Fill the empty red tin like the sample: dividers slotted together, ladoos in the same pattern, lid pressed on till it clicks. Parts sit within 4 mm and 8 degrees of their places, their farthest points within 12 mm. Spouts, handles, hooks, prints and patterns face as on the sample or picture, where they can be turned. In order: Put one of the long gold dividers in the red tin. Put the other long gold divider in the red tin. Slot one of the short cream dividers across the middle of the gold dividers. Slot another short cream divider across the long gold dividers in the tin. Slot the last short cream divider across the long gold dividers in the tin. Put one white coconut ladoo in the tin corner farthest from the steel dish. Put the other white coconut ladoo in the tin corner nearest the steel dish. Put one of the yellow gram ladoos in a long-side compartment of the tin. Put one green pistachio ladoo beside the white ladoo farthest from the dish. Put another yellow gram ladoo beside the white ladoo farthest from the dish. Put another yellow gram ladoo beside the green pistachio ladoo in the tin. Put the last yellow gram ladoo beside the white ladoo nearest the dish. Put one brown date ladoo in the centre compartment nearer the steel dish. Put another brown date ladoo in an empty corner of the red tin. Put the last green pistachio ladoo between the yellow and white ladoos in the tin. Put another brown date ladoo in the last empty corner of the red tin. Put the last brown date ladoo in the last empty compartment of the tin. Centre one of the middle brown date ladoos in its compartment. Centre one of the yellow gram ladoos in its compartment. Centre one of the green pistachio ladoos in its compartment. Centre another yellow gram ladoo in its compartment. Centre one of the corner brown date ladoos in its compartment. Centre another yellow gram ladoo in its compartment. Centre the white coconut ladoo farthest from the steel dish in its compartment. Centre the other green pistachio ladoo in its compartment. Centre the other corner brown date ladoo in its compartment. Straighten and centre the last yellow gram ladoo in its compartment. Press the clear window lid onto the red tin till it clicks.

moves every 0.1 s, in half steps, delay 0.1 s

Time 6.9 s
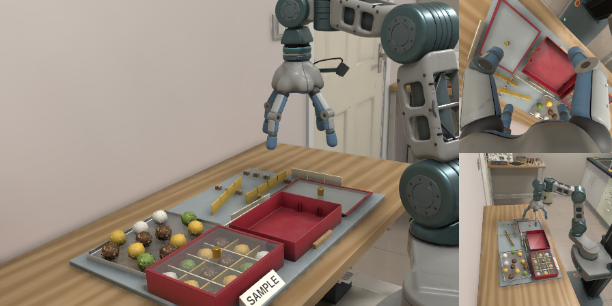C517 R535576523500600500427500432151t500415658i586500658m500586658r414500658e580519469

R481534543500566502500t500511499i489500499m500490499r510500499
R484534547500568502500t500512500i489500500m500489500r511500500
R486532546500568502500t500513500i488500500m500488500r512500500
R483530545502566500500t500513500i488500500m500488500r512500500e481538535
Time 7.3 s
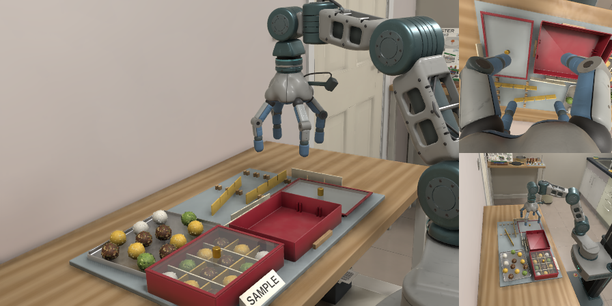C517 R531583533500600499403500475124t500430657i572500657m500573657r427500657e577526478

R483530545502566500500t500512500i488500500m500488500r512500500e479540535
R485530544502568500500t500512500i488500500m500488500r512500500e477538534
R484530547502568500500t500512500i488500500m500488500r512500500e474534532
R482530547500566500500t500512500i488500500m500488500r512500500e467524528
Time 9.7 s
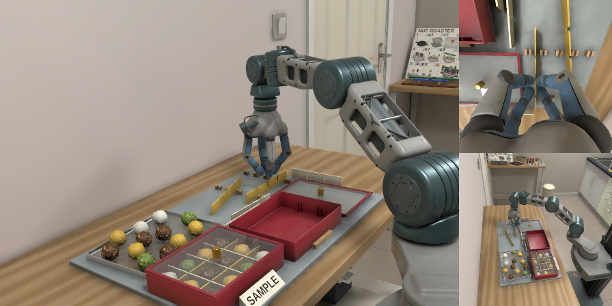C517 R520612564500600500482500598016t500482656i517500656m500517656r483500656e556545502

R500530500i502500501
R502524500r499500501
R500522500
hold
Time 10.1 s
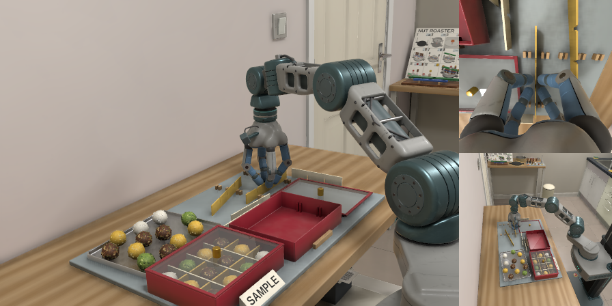C517 R520618564500600500481500598019t500481657i519500657m500519657r480500657e556546502

R500504500
hold
hold
Rt500505500i496500500m500496500r505500500
hold
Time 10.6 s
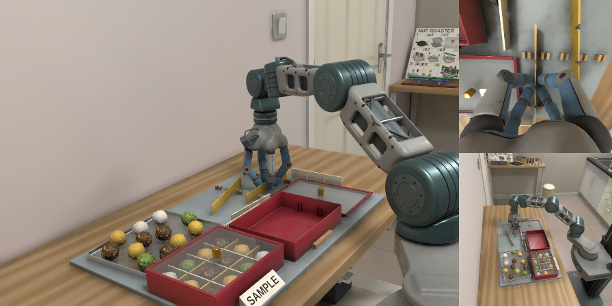C517 R520619564500600500481500598019t500481657i519500657m500519657r480500658e556547502

Rt500505500i495500500m500495500r506500500
Rt500505500i495500500m500495500r506500500
Rt500505500i495500500m500495500r506500500
Rt500501499i499500499m500499499r502500499
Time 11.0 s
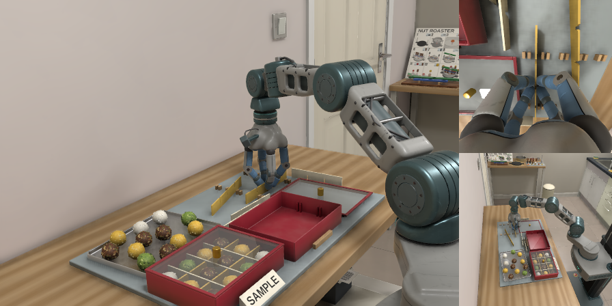C517 R520619564500600500481500598009t500486658i515500658m500515658r486500658e556547502

Rt500505497i492500496m500493496r508500495
Rt500509494i486500491m500486491r515500491
R500498500t500512493i482500489m500482489r518500489
R500482500t500511494i484500491m500484491
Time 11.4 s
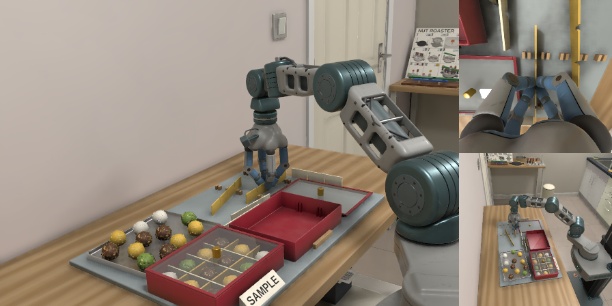C517 R520619564500600500481500598005t500489657i512500656m500512656r488500657e556547502

R500466500
R498454500
R500448500
R502448498e502496498
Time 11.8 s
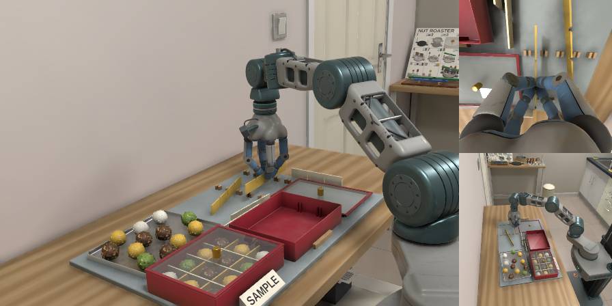C517 R519612564500600500481500598004t500489656i512500656m500512656r489500657e556545502

R501448494
R507450476
R508454451
R515470421502502500500
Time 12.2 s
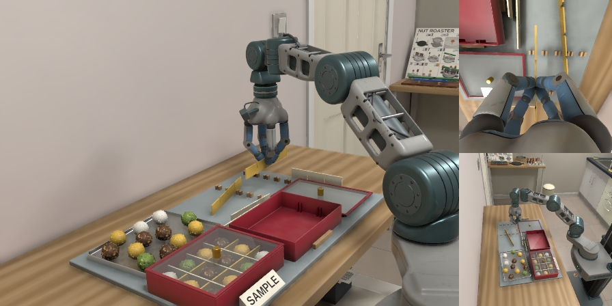C517 R520601560500600500481500598004t500489656i512500656m500512656r489500657e557542500

R521490401
R525500388502502498500
R524500386502502498500
R522500387502502498500
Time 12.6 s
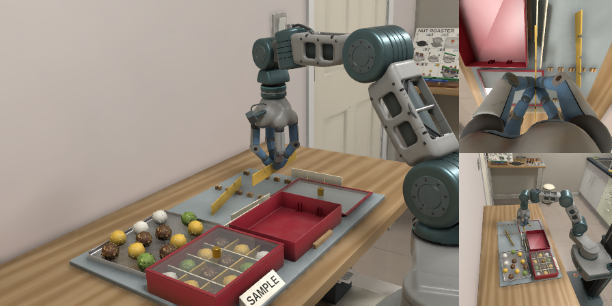C517 R524599539501600502482498598004t500489656i512500656m500512656r489500657e567529483

R523500389
R523500389500502498500
R523502391500502498500
R523510397500502498500
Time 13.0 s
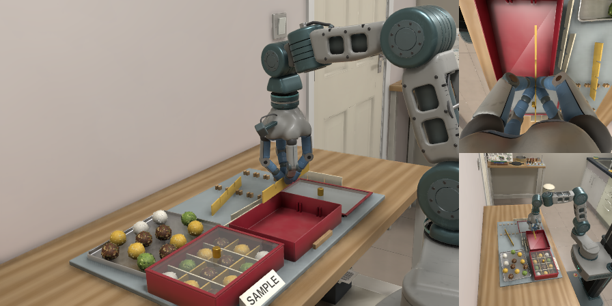C517 R529599515502600504484496599004t500489656i512500656m500512656r489500657e579521466

R518520412500502498500
R511528446
R504530479
R501522496
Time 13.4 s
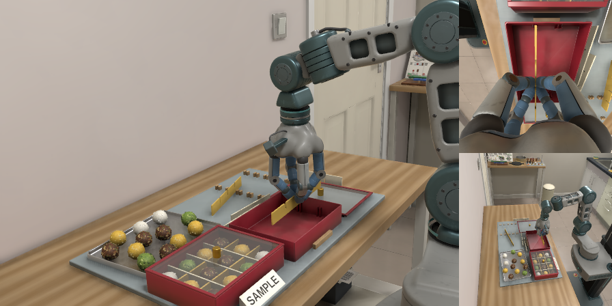C517 R533603500503600505485495599004t500489656i512500656m500512656r489500657e587518457

R500512500
R500504500
hold
hold
R498504500498500498500
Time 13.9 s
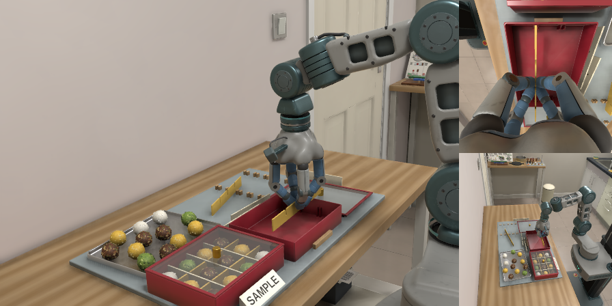C517 R533606500503600504485496599004t500489656i512500656m500512656r489500657e587518457

R498510498495498497500
R498512498
R498512498
R497512497
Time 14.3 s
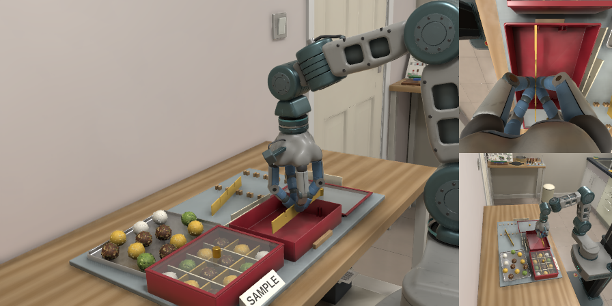C517 R532607499504600502484499599004t500489656i512500656m500512656r489500657e585518459

R497512497
R497512497
R500512498
R500518502498500502500
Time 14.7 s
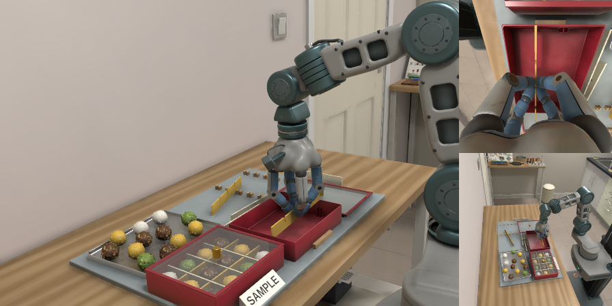C517 R532610499504600502484498599004t500489656i512500656m500512656r489500657e584518459

R500522502495500503500e502510508
R502524502493500504500
R502522502495500505500
R500524502
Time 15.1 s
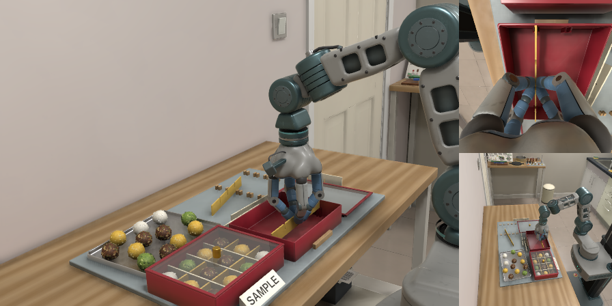C517 R532614499503600499484501599004t500489656i512500656m500512656r489500657e584520461

R500522502
R500516500
R500510500
hold
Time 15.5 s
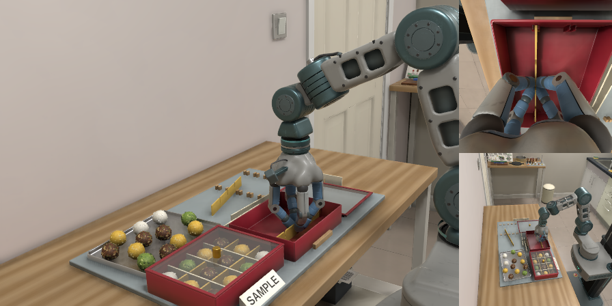C517 R532619499501600498484502599004t500489656i512500656m500512656r489500657e583521462

R500506500
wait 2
Rt500505497i492500496m500493496r509500495
Rt500499500i499500500m500499500r499500500
Rt500498500i502500500m500502500r498500500
Rt500496500i504500500m500504500r496500500
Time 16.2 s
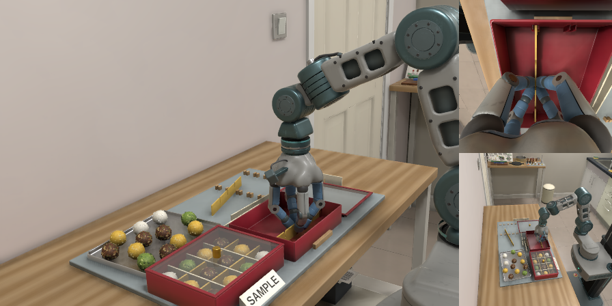C517 R532619499501600499484502599006t500488657i513500657m500513656r487500657e583521462

Rt500494500i506500500m500506500r494500500
Rt500493500i507500500m500507500r493500500
Rt500496501i504500501m500504501r495500500
Rr498500500
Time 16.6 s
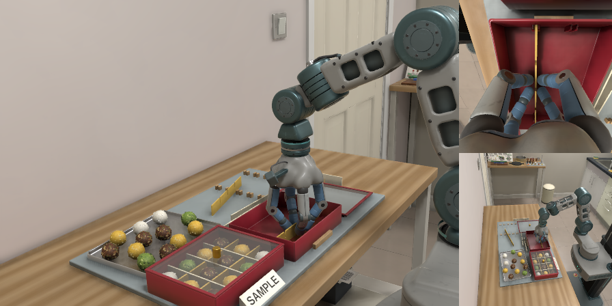C517 R532620499501600498484502599019t500481657i519500657m500519656r481500657e583521462

R500488500
R500468500
R498452502
R497444505
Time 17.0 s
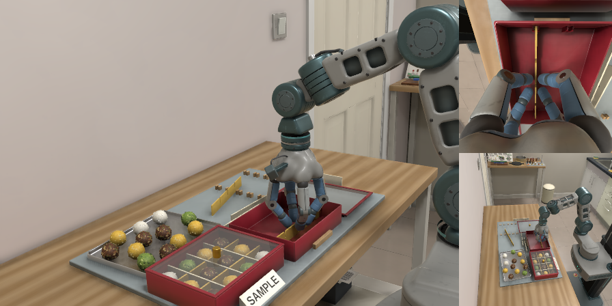C517 R532615499501600499484502599021t500480658i520500658m500520657r480500657e584520461

R481448525500496500500
R459464554500492500500
R439484579500488500500
R432496591500486500500
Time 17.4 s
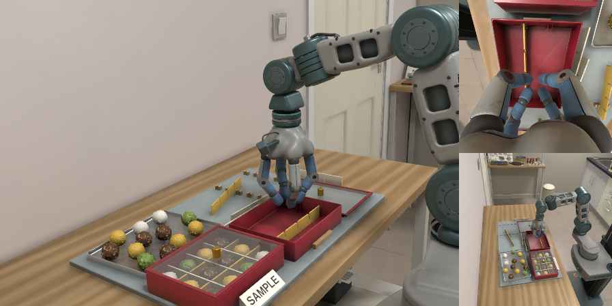C517 R526606507500600498480502598021t500480658i520500658m500520657r480500657e582520463

R429500595502486500500
R429502597502486500500
R427502598502486502500e421552570
R427502596502486502500
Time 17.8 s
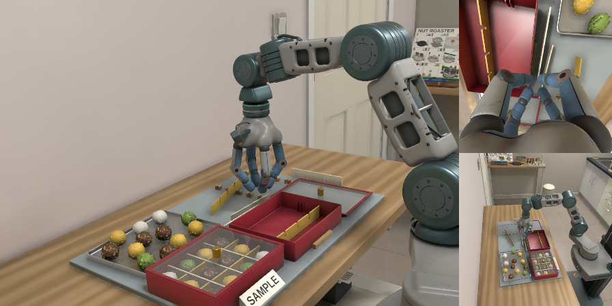C517 R511605528501600498470502595021t500480658i520500658m500520657r480500657e564527478

R430502593502486502500
R431504589504486501500
R446508573504490501500
R465512547502494502500
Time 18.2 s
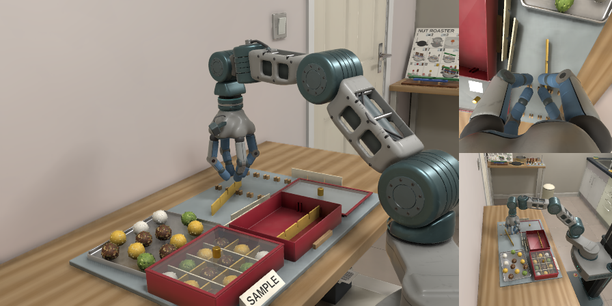C517 R497605547500600499460501592021t500480658i520500658m500520657r480500657e547540492

R481514525502496502500
R490510510
R495504503
R498500502
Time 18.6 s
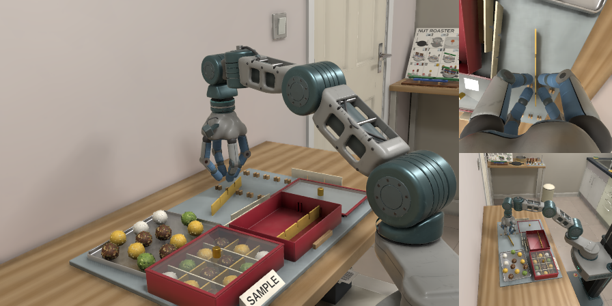C517 R493608552500600500458500591021t500480658i520500658m500520657r480500657e540546497

hold
R500500500500500500500
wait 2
R502514500
R502528500
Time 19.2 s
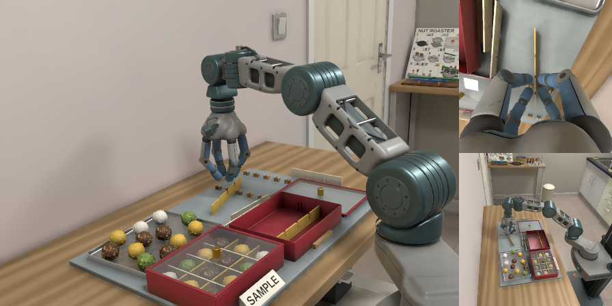C517 R493608552500600500458500591021t500480658i520500658m500520657r480500657e540546497

R502534500
R500532500
R500528498
R500526500
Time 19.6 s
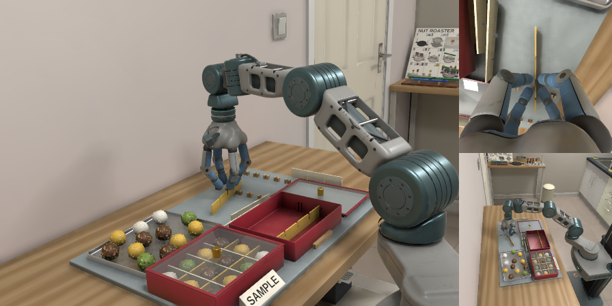C517 R494614552500600500458500591021t500480658i520500658m500520657r480500657e541547497

R500522500
R500520500
R500512500
R500504500
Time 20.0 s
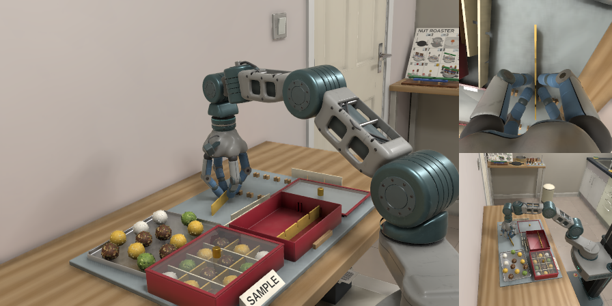C517 R494619552500600500458500591021t500480658i520500658m500520657r480500657e541548497

hold
hold
Rt500505500i495500500m500496500r504500500
hold
Rt500505500i495500500m500495500r504500500
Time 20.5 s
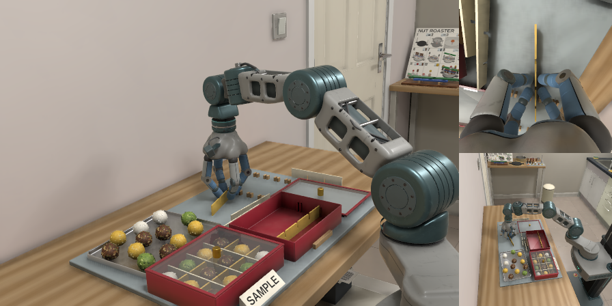C517 R494620552500600500458500591019t500481658i519500658m500519657r481500657e541548497

Rt500505500i495500500m500495500r504500500
Rt500505500i495500500m500495500r504500500
Rt500501500i497500500m500495500r504500500
Ri500500499m500500499r505500500
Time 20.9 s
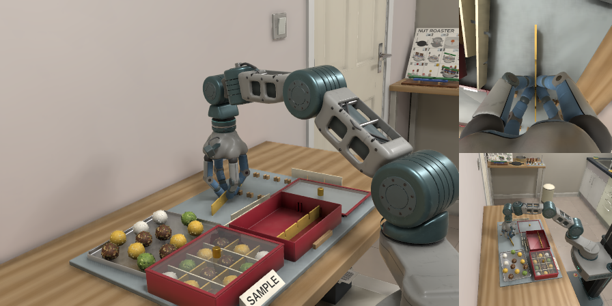C517 R494620552500600500458500591008t500487658i514500658m500514658r485500657e541548497

Rt500505498i494500497m500495497r504500498
Rt500510495i487500493m500489494r509500494
Rt500514493i480500489m500482490r515500490
R500496500t500513493m500482490r516500490
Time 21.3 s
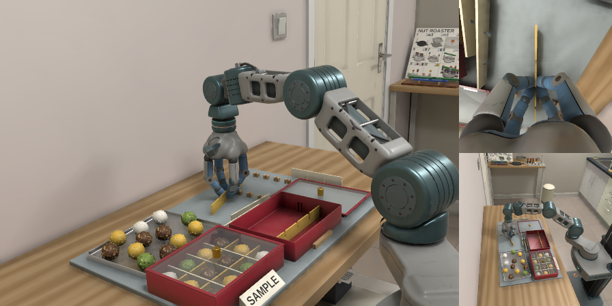C517 R494620552500600500458500591005t500488658i512500657m500513657r488500657e541548497

R500482500e504504499
R500466500
R502456500
R500452500
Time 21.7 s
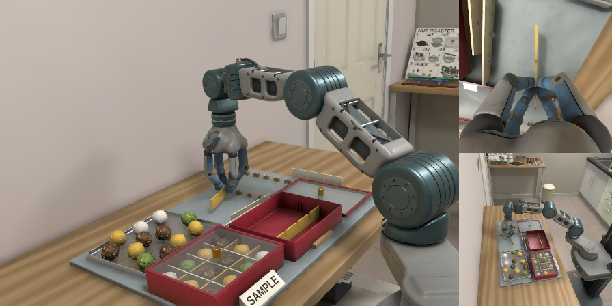C517 R494615552500600500458500591004t500489657i512500657m500512657r488500656e541548497

R500450500
R501450496
R512450481500504500500e508462480
R524454462500508498500
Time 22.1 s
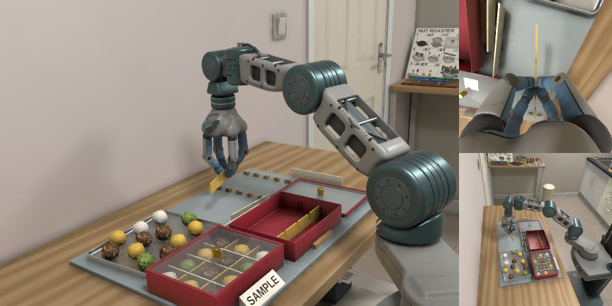C517 R494604551500600500458500591004t500489657i512500657m500512657r488500656e541546496

R541468436502512498500
R555488414502514498500
R565496404503516497500
R565498402502518498500
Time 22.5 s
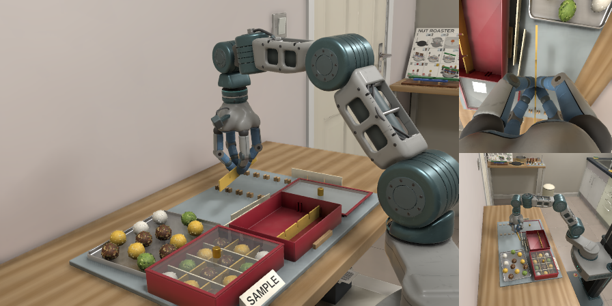C517 R504599536501600502467499594004t500489657i512500657m500512657r488500656e550532485

R561500403502518498500
R561502405502516498500
R556510410500516498500
R548520422500514498500
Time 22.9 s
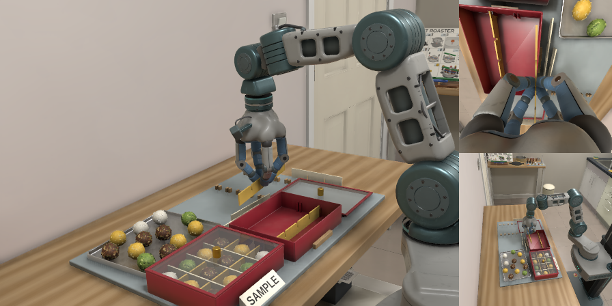C517 R517599516502600505479496598004t500489657i512500657m500512657r488500656e567522469

R529528453
R512530481
R502524498498502500500
R500512500
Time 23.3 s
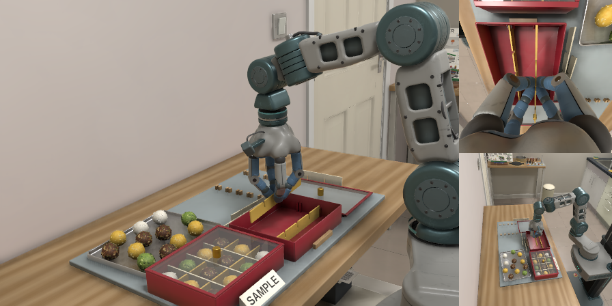C517 R522605507503600504484496599004t500489657i512500657m500512657r488500656e575519463

hold
hold
R500506500498498500500
R500512498498496502500
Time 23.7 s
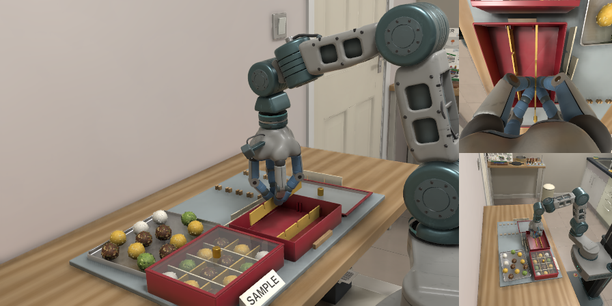C517 R522606507503600504484496599004t500489657i512500657m500512657r488500656e575519463

R500514498498498502500
R500512498
R498512498
R497510497
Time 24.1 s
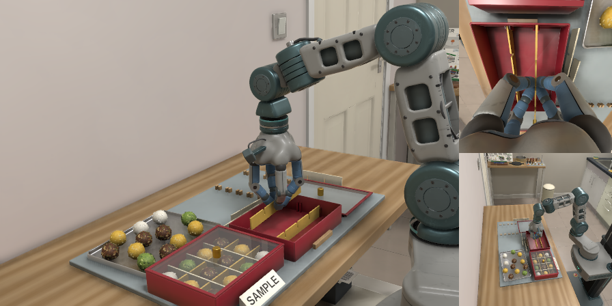C517 R522609507502600503483497599004t500489657i512500657m500512657r488500656e575519464

R497512495
R500514498
R500518502498500502500
R500522502495500503500
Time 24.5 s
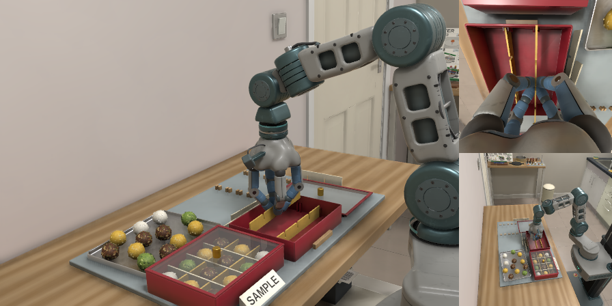C517 R521612506502600503483497599004t500489657i512500657m500512657r488500656e574520464

R502524502495500503500e503512514
R502522502495500505500e505510511
R502520502e500506508
R498520500
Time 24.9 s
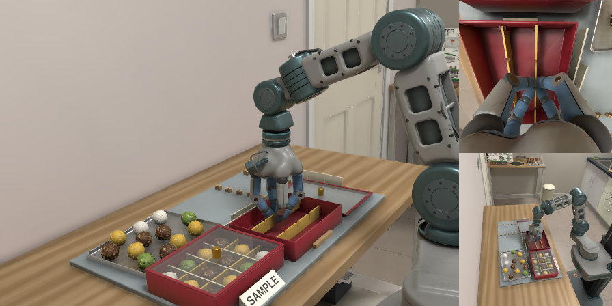C517 R522617507498600499483500599004t500489657i512500657m500512657r488500656e574521467

R500516500
R502508500500500500500i482499490m501484491r515499492
R500504500i482499490m501484491r515499492
Ri482499490m501484491r515499492
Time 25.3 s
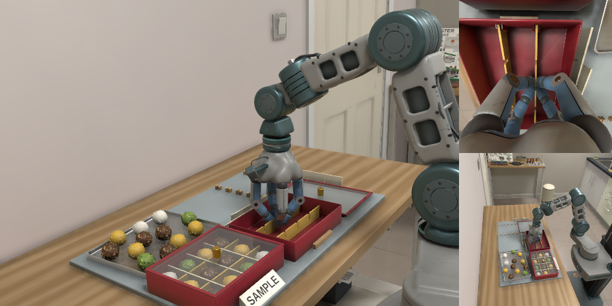C517 R522619507498600499483501599004t500489657i512500657m500512657r488500656e574522468

Ri482499489m501484490r515499491
Ri482499489m501484490r515499491
Rt500509495i486499492m501488493r511499493
Rt500503498i495500498m500496498r504500498
Rt500499500i501500500m500501500r499500500
Rt500497500i503500500m500503500r497500500
Rt500495500i505500500m500505500r495500500
Rt500492500i507500500m500508501r492500501
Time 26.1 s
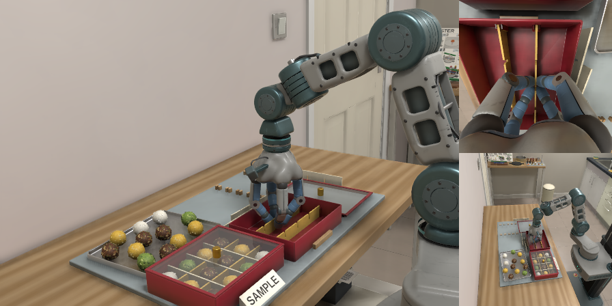C517 R522619507498600499483501599009t500486657i514500657m500514657r486500656e574522468

Rt500493500i507500500r492500501
Rt500497500i503500500m500503500r497500501
R500496500
R500480500m500499500
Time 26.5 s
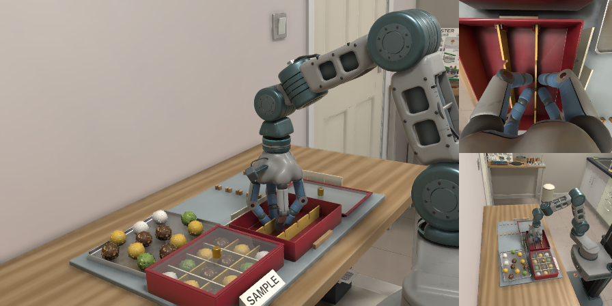C517 R522620507499600499483501599022t500479657i521500657m500521657r479500657e573522468

R500460502r501500500
R501446504500498500500
R505444511500492500500
R517456541500474500500
